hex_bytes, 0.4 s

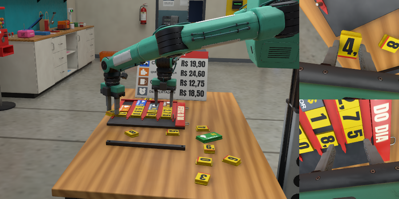R 73 458 1506, 0 100 1, 99 0 -16, 58. L -157 462 1408, 0 100 1, 75 1 -66, 39. Base. Camera 1403, 0 28 96, 100 -1 0

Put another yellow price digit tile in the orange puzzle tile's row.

8088F57DC7FC80EE997858E27B281980B7EFC44BB8800800800
